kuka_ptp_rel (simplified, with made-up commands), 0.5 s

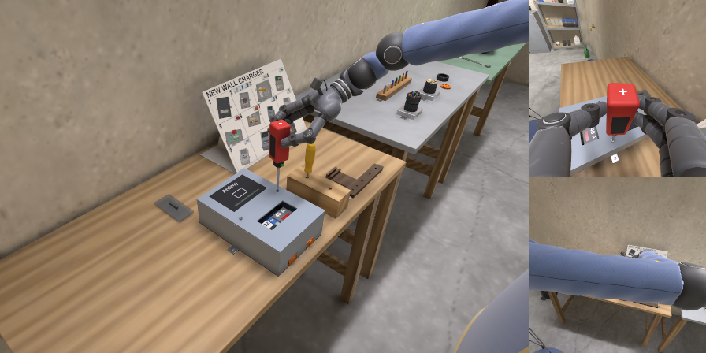R joints 78 84 -102 101 -22 35 143, 704 -488 277, 39 76 -52, 90 -44 3, 35, tips 0 -27 174, 15 31 179, -15 31 179. Torso joints 923. Base. Camera 202 212 790, 50 -63 -60, -77 -64 2

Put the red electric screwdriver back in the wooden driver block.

PTP_REL {A1 1.02, A2 1.28, A3 1.57, A4 1.73, A5 -2.16, A6 -0.38, A7 0.48}
GRIP(20.4)
